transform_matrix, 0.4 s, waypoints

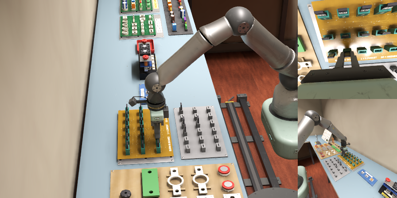R 584 122 859, 0 0 -100, 0 -100 0, 19. Base. Camera 632 1659 1984, -1 -85 -53, -100 4 -4
matrix: 1.000 0.005 -0.001 0.584 0.005 -1.000 0.000 0.122 -0.001 0.000 -1.000 0.859; gripper: 0.019
base: 0.000 0.000 0.000

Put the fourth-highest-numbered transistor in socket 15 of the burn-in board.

matrix: 1.000 0.006 -0.001 0.584 0.006 -1.000 -0.002 0.122 -0.001 0.002 -1.000 0.862; gripper: 0.034
